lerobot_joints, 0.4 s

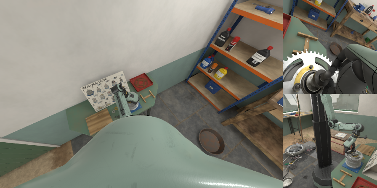R joints -19 14 87 -32 -110 102, 546 51 142, 1 8 -100, -2 -100 -8, 1, tips 22 41 129, 25 68 131, 8 54 76, -13 51 68. Torso joints 827. Base. Head -3 58. Camera 98 -3 992, 53 -3 -85, -5 -100 0
{"j1.pos": -19.0, "j2.pos": 13.6, "j3.pos": 87.1, "j4.pos": -32.2, "j5.pos": -109.7, "j6.pos": 101.8, "grip.pos": 1, "thumb_x.pos": 22.3, "thumb_y.pos": 41.2, "thumb_z.pos": 129.3, "index_x.pos": 24.9, "index_y.pos": 67.9, "index_z.pos": 131.1, "middle_x.pos": 8.1, "middle_y.pos": 53.9, "middle_z.pos": 76.1, "ring_x.pos": -13.4, "ring_y.pos": 51.2, "ring_z.pos": 68.0, "t1.pos": 826.5, "forward.pos": 0.0, "left.pos": 0.0, "turn_left.pos": 0.0, "pan.pos": -3.1, "tilt.pos": 58.1}

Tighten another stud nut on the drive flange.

{"j1.pos": -18.3, "j2.pos": 8.4, "j3.pos": 94.8, "j4.pos": -32.5, "j5.pos": -100.7, "j6.pos": 82.3, "grip.pos": 3, "thumb_x.pos": 22.2, "thumb_y.pos": 38.7, "thumb_z.pos": 129.4, "index_x.pos": 24.4, "index_y.pos": 71.6, "index_z.pos": 131.0, "middle_x.pos": 8.2, "middle_y.pos": 52.4, "middle_z.pos": 79.0, "ring_x.pos": -13.4, "ring_y.pos": 49.8, "ring_z.pos": 70.8, "t1.pos": 826.5, "forward.pos": 0.0, "left.pos": 0.0, "turn_left.pos": 0.0, "pan.pos": -3.1, "tilt.pos": 58.0}
